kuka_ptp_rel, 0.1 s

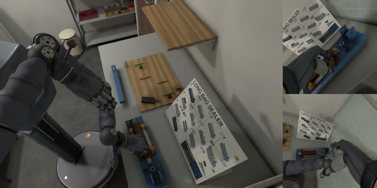R joints 116 15 -82 111 81 -98 94, 440 29 438, 0 0 -100, 100 0 0, 96, tips 15 -12 123, 21 106 124, 4 106 125, -13 107 122, -28 104 102. L joints 43 1 -58 82 0 -96 75, 573 -14 91, 0 0 -100, -93 -38 0, 17, tips 15 -30 124, 24 -62 126, 6 -63 126, -10 -40 66, -21 -39 60. Torso joints 808. Camera 728 -245 931, -24 55 -80, 95 30 -8

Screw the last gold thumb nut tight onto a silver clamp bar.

R: PTP_REL {A1 0.00, A2 -0.06, A3 -0.01, A4 -0.06, A5 -0.01, A6 -0.01, A7 0.00}
L: PTP_REL {A1 -0.08, A2 0.80, A3 -0.16, A4 0.89, A5 0.72, A6 1.01, A7 -1.43}
L: GRIP(12.6)
L: SET_thumb({thumb_x 0.6, thumb_y -3.8, thumb_z -1.3})
L: SET_middle({middle_x 0.1, middle_y 2.8, middle_z -1.5})
L: SET_ring({ring_x -0.2, ring_y 0.1, ring_z -1.0})
L: SET_little({little_x -0.3, little_y 0.0, little_z -1.3})
